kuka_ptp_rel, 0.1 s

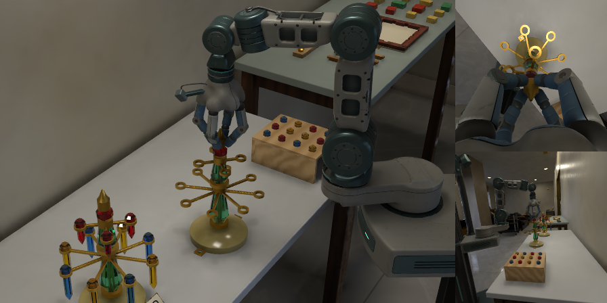R joints -8 26 -4 110 0 74 95, 511 -70 289, 0 0 -100, -38 -92 0, 20, tips 0 -20 156, 20 0 156, 0 19 156, -19 0 157. Torso joints 580. Base. Camera 561 1347 1142, -4 -85 -53, -100 4 2

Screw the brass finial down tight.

PTP_REL {A1 -1.53, A2 2.40, A3 0.47, A4 -0.65, A5 -0.29, A6 0.18, A7 11.32}
GRIP(5.3)
